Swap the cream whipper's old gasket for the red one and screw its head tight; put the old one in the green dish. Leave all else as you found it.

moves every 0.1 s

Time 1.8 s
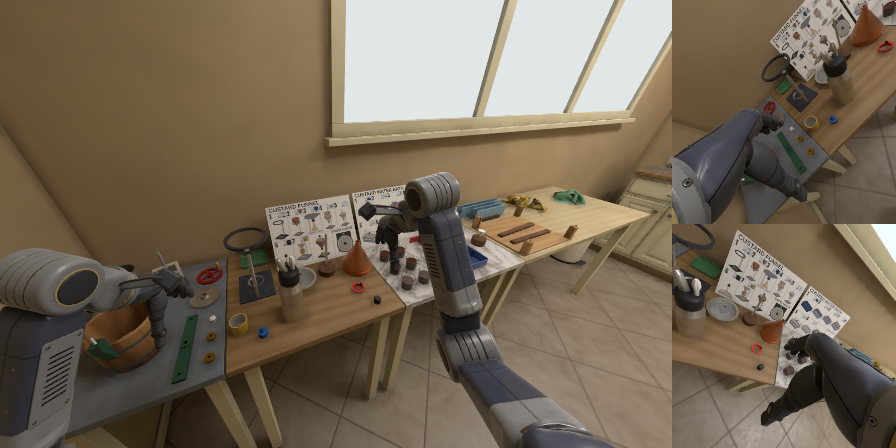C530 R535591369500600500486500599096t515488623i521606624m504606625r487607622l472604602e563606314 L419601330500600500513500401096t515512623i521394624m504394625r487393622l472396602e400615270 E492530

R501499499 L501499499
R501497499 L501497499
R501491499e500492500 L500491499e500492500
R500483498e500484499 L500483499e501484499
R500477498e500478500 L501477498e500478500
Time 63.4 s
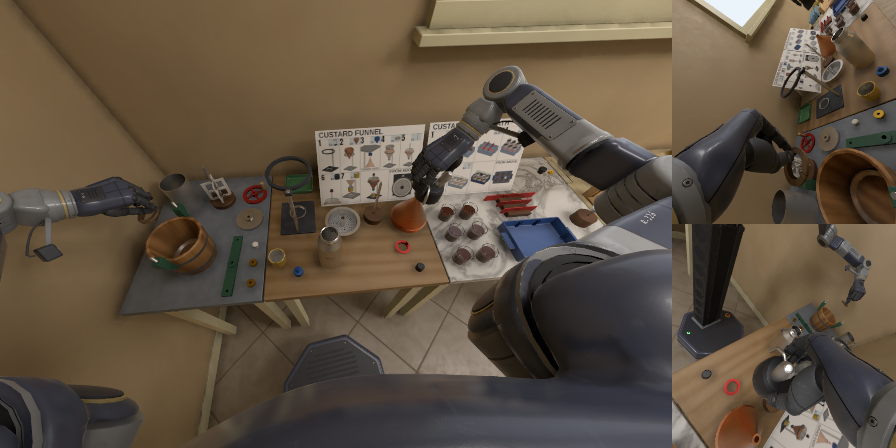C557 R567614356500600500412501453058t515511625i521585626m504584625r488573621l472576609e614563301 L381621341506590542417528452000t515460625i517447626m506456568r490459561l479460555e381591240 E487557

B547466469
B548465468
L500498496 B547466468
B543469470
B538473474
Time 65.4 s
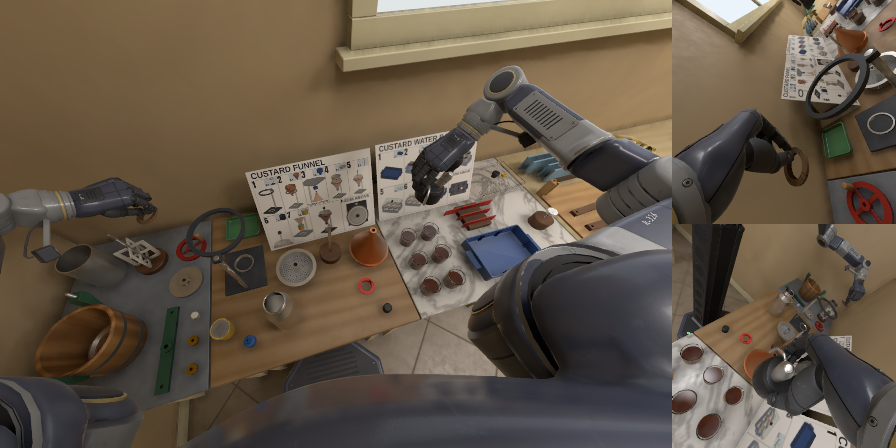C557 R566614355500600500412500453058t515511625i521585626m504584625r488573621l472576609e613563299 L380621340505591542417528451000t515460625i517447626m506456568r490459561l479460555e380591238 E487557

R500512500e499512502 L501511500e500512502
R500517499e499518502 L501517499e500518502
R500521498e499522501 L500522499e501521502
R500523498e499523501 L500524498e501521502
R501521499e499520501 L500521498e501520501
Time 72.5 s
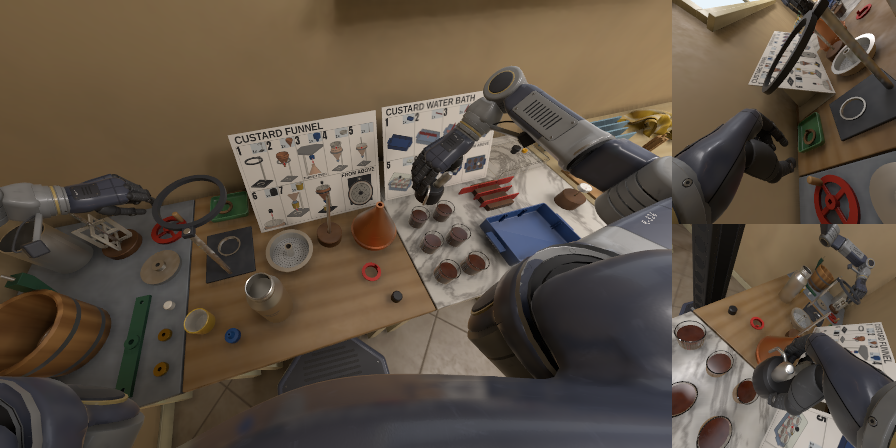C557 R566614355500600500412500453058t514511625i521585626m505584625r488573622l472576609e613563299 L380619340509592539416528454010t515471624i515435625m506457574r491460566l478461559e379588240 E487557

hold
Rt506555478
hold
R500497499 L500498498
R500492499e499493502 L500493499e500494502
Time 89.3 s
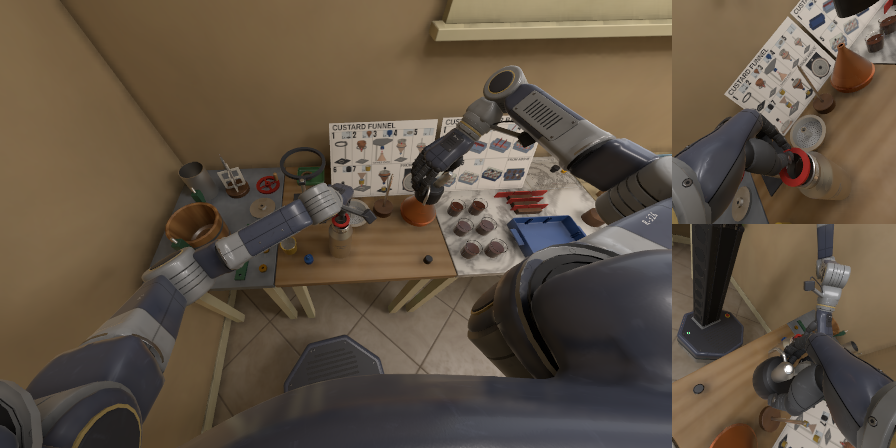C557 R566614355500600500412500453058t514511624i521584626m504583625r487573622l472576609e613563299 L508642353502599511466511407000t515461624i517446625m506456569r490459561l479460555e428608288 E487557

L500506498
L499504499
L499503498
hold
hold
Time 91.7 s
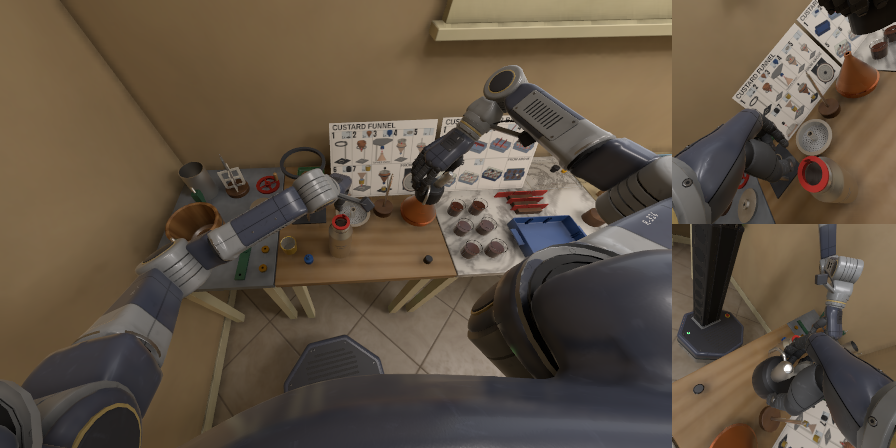C557 R566614355500600500412500453058t516511625i521584626m504583625r487573622l472576609e613563299 L506633356504599511466512407008t515469624i515437625m507456574r491460566l478461559e426604291 E487557

L494489506
hold
hold
L501505496
L503512493
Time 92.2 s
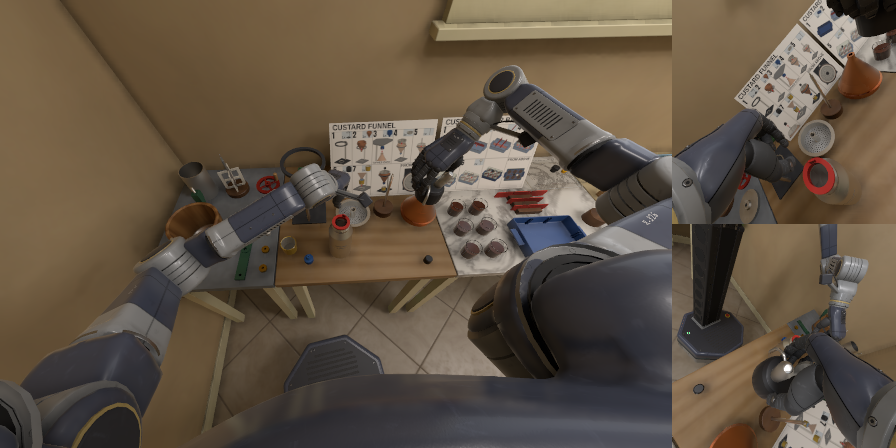C557 R566614355500600500412500453058t516511625i521584626m504583625r487573622l472576609e613563299 L506633356504599511466512407008t515469624i515437625m507456574r491460566l478461559e426603291 E487557

L505518489
L506522488
L504520491
L502515494
L500510497
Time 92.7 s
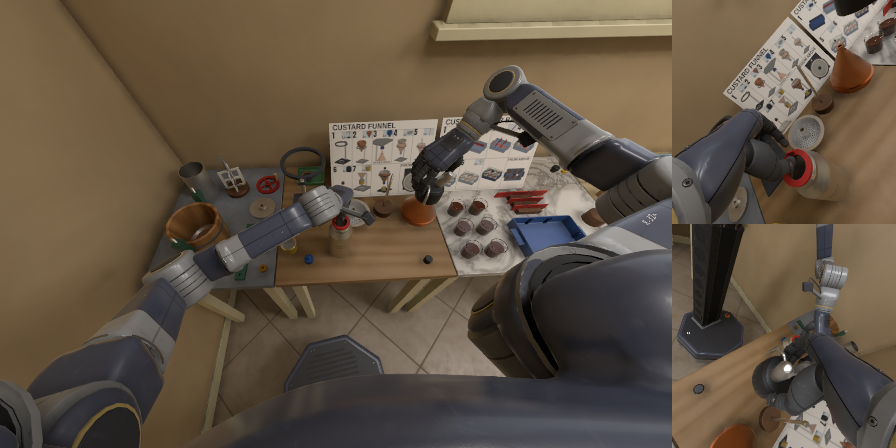C557 R566614355500600500412500453058t516511625i521584626m504583625r487573622l472576609e613563299 L508643352504599511466512407008t515469624i515437625m507456574r491460566l478461559e427609287 E487557

L499507498
L499503499
Rt504556479
hold
Lt500497500i501504500
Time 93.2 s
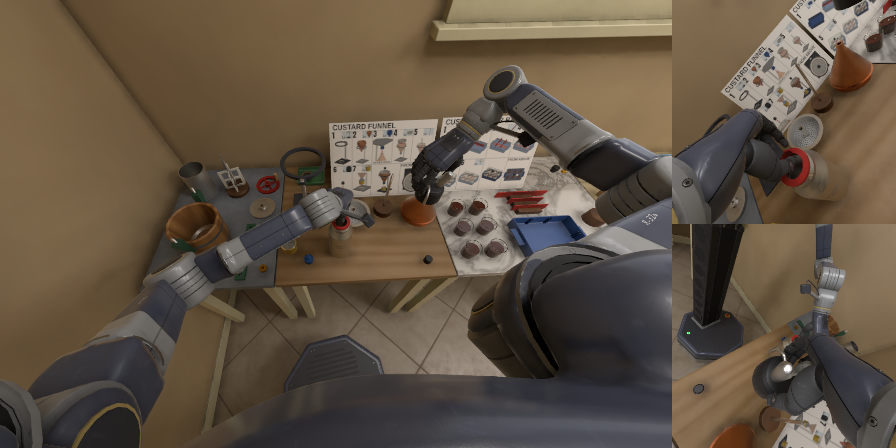C557 R566614355500600500412500453058t515511625i521584626m504583625r487573622l472576609e613563299 L508645352504599511466512407008t515469624i515437625m507456574r491460566l478461559e427610287 E487557

Lt500496500
Li501505500
Lt500496500i500505500
Li500504500
Lt499497500i500505500
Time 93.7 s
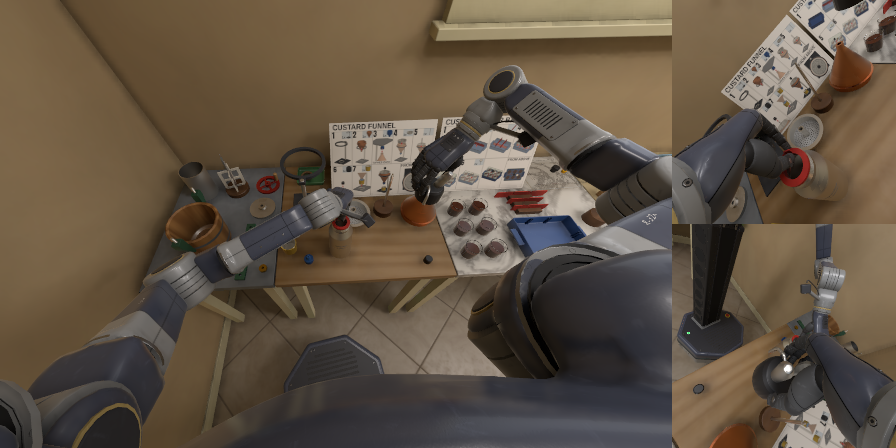C557 R566614355500600500412500453058t515511625i521584626m504583625r487573622l472576609e613563299 L508645352504599511466512407000t515464624i516444626m506456574r491460566l478461559e427610287 E487557

Lt500497500i501505500
Lt500496501i501505500
Lt500496500i500501499
Lt500498499i500505499
Lt501497498i501505498m500500498r499500498l501500498
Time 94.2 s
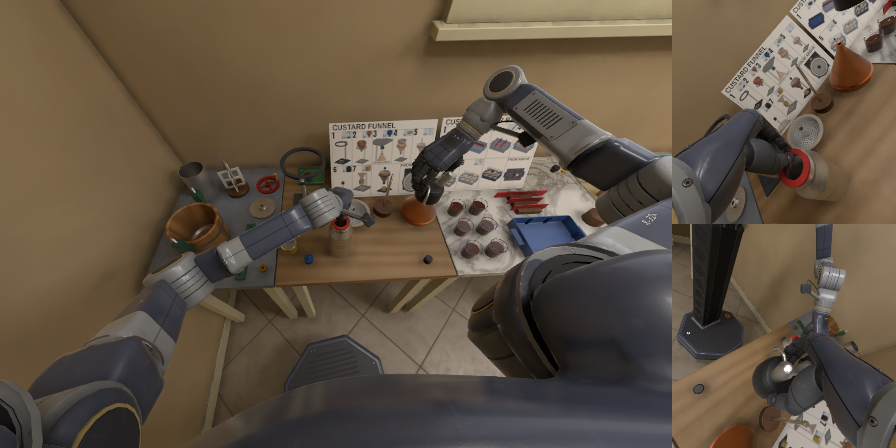C557 R566614355500600500412500453058t515511625i521584626m504583625r487573622l472576609e613563299 L508645353504599511466512407000t515462625i516447626m506456574r491460566l478461559e427610287 E487557

Lt501496498m500500497r500500497
Lm500500497r500500497l500500497
Lm500500497r500499498
hold
L500499499
Lm500500499r500500499l500499499
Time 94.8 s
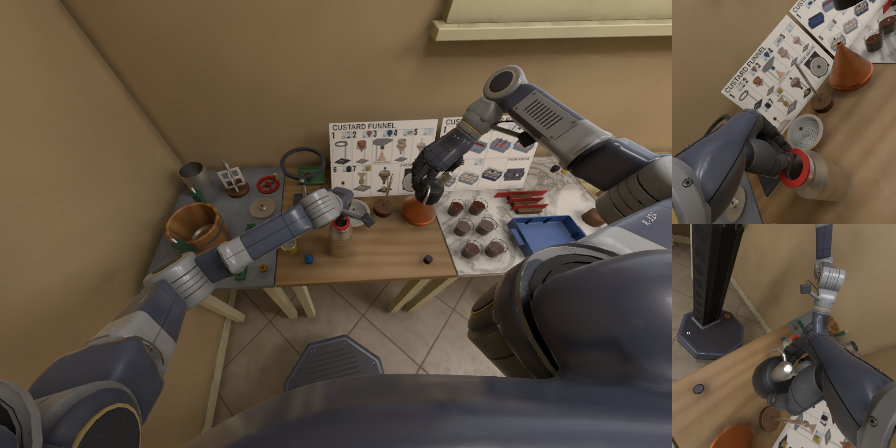C557 R566614355500600500412500453058t515511625i521584626m504583625r487573622l472576609e613563299 L509645353504599511466512407000t515462624i517447626m507456569r490459562l478461556e428610287 E487557

L499499499t500497499i500504499
Lt500499500i500501500l501500500
Lt500501500i500499500m500500501r500500501l500501501
Lt500502500i500498500
Lt500503500i500496500
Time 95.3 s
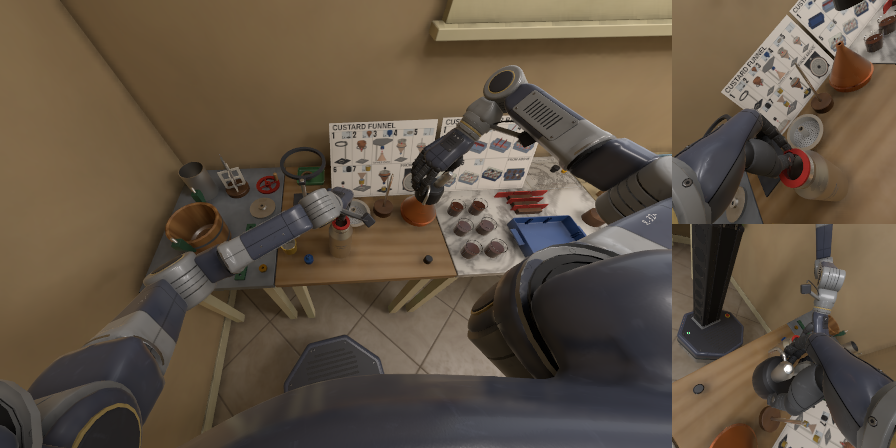C557 R566614355500600500412500453058t515511625i521584626m504583625r487573622l472576609e613563299 L508645353504599511466512407000t515464624i517446626m507456570r490459562l478461556e428610287 E487557

Lt500504500i499495500
Lt500506500i499491500m500500502r500500502l501500502
Lt500504500
Lm500500502r500500502
Lm500500502r500500502l500500502
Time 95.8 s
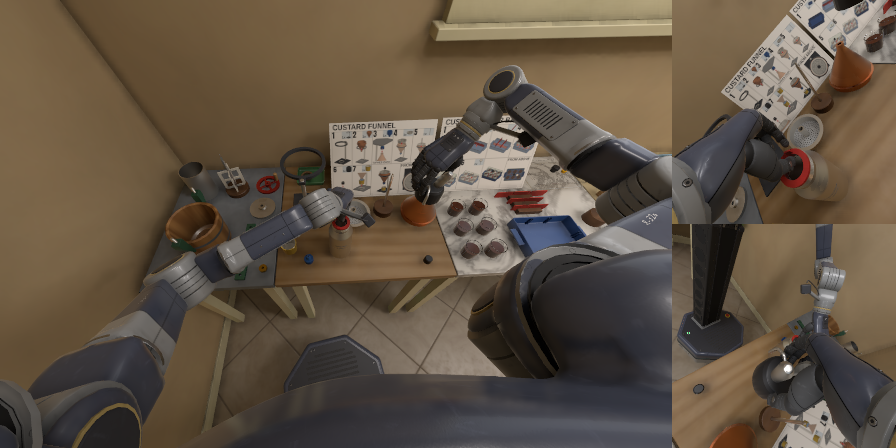C557 R566614355500600500412500453058t515511625i521584626m504583625r487573622l472576609e613563299 L508645353504599511466512407008t515469624i516437626m507456572r490459564l479461558e428610287 E487557

L499497499
L499487499m500500502e498493506
L498475500e498488510
L493470507e497485511
L489471513e496485510
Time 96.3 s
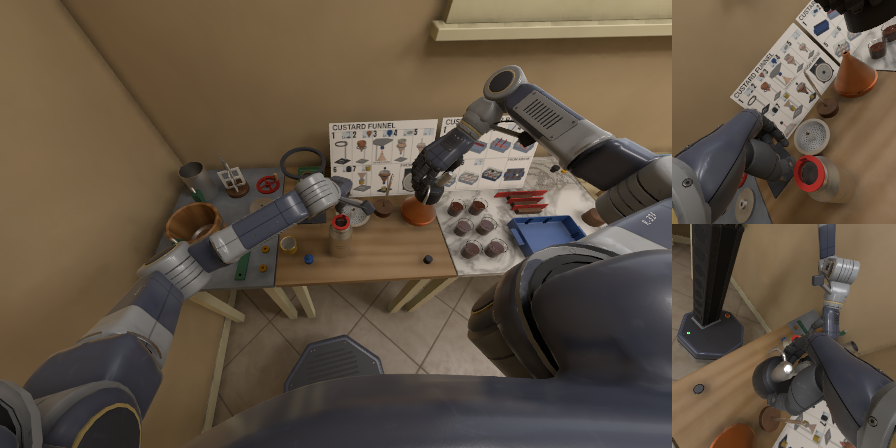C557 R566614355500600500412500453058t515511625i521584626m504583625r487573622l472576609e613563299 L507634355504599511466512407008t515469624i516436626m507456574r490459566l479461559e426606290 E487557

L491482509e497490506
L497494502e499497502
Le500500501
hold
hold
Lt500505501i499494501m499500504r500501501
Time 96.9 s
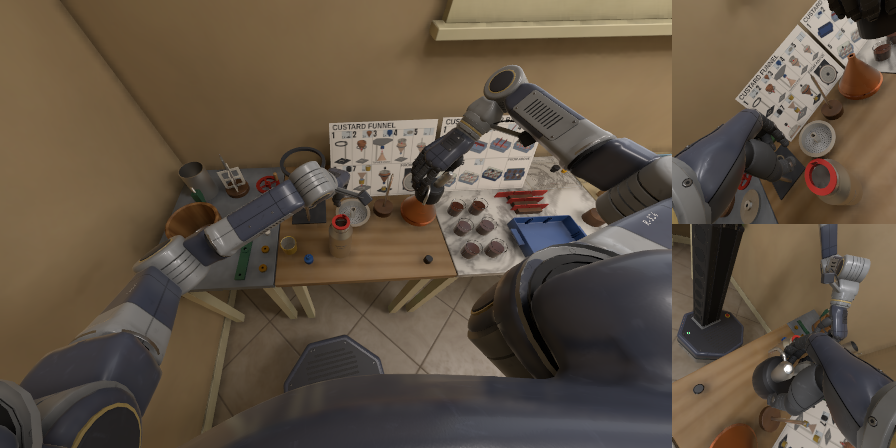C557 R566614355500600500412500453058t515511625i521584626m504583625r487573622l472576609e613563299 L505631357504599511466512407008t515469624i516436626m507456574r490459566l479461559e426603292 E487557

Lt500518502i500480502m499495522r500503513l501501504
Lt500532501i503468500m497472543r498491538l501499526
Lt500535498i504468498m496449543r496453553l497476546
Lt500526496i505478496m498450526r496436540l492441539
Lm502467507r499451516l492439515
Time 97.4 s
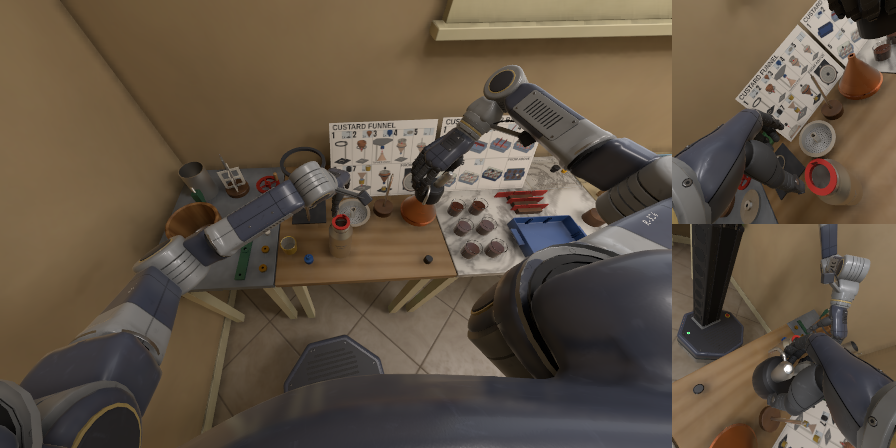C557 R566614355500600500412500453058t515511625i521584626m504583625r487573622l472576609e613563299 L505631357504599511466512407088t515507624i519398625m502411625r486421622l475437608e426603292 E487557

Li502496499m502483501r501473499l497464497
Ll500485494
L498499498500500499500m500496500
L492500497500499496500
L485501496498499492500r500499500
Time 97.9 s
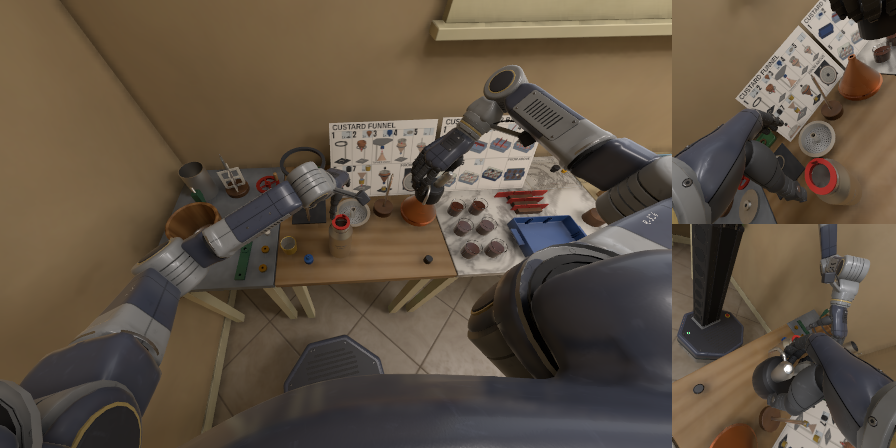C557 R566614355500600500412500453058t515511625i521584626m504583625r487573622l472576609e612563299 L504631357506599511467512406096t515512623i521394624m504394626r487394621l473398603e424604290 E487557

L478502494496499488500
L472504493495498485500
L470504492495498484500e478517468
L470504492495498484500e481515467
L473506493495498483500e487515468
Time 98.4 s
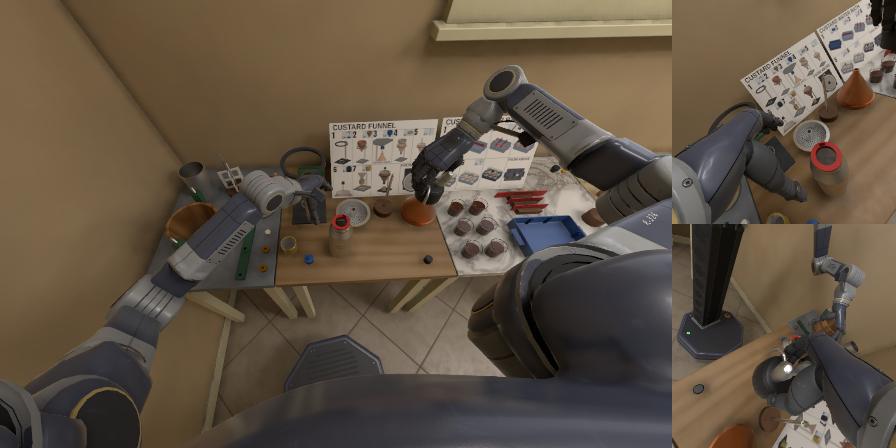C557 R566614355500600500412500453058t515511625i521584626m504583625r487573622l472576609e613563299 L491634353533594503474512404096t515512623i521394624m504394626r487393621l473397603e413614274 E487557

L476508494495498483500
L480511494495498484500
L483513495495498484500
L487516496494498483500
L491519496494498483500
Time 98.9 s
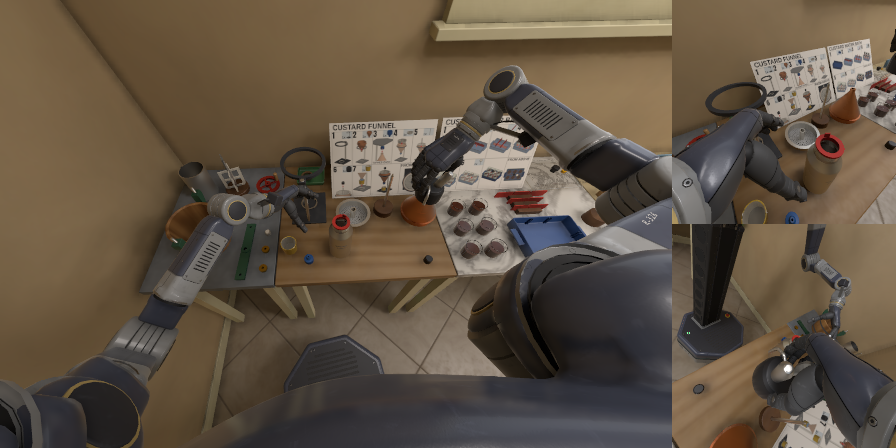C557 R566614355500600500412500453058t515511625i521584626m504583625r487573622l472576609e613563299 L482640351562579496481510402096t515512623i521394624m504394626r487393621l473397603e413622259 E487557

L496521497495497484500
L499523497495497484500
L503526497495498484500
L505528499495498484500
L506529499495498483500
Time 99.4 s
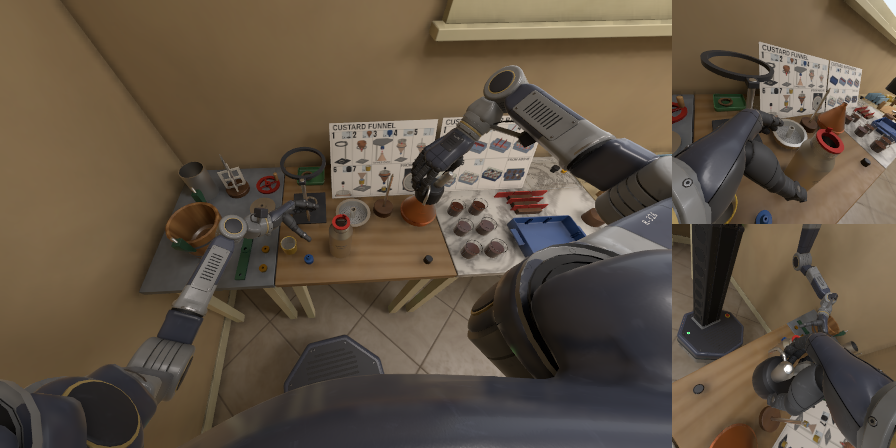C557 R566614355500600500412500453058t515511625i521584626m504583625r487573622l472576609e613563299 L483653350583555492488504401096t515512623i521394624m504394626r487393621l472397603e421628252 E487557

L506528498495498484500
L505523498496498487500
L504517498497498490500
L502509499498499494500
L500502499
